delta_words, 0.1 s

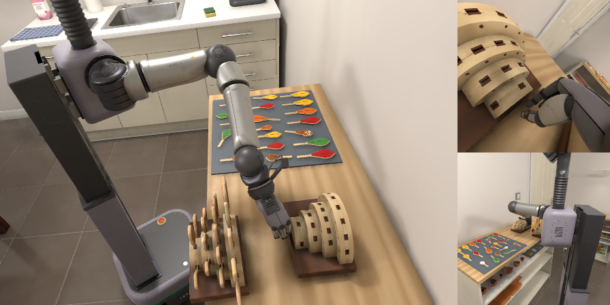R 67 667 434, 17 99 1, 32 -5 -95, 0, tips 12 30 105, 13 48 105, 5 37 63, -8 34 55. Base. Camera 712, -7 67 74, 99 11 0

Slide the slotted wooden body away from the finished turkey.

R right 4 away 1t500500500i500500500m500500500r500500500 B500500500
